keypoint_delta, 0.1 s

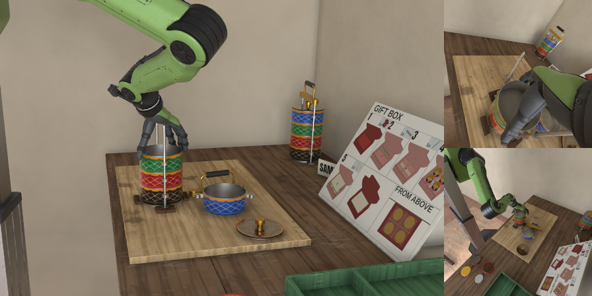R -156 378 1247, -9 100 4, 59 2 81, 96, tips 15 -24 118, 23 115 120, 4 120 123, -14 118 118. Base. Camera 1322, 1 28 96, 100 -2 0

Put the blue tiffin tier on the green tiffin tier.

R499488500501501500501500500t499494497i500504498m500501500r500500499 B500500500
